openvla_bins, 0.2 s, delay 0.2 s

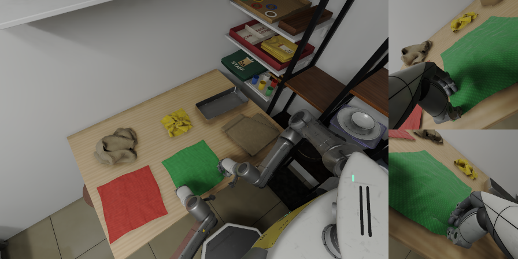R 164 241 1135, -1 56 83, -58 -68 45, 8, tips 18 43 130, 24 65 133, 6 70 134, -11 70 131. L -40 351 1055, -2 56 83, 58 68 -44, 33, tips 14 -25 134, 25 -75 135, 6 -75 135, -11 -75 131. Base. Camera 1087, 2 -56 -83

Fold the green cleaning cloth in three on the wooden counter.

127 127 129 128 128 128 0 129 129 128 128 126 128 128 126 127 128 125 128 127 127 129 128 128 128 53 128 127 128 128 130 128 128 130 128 128 130 128 128 128 128
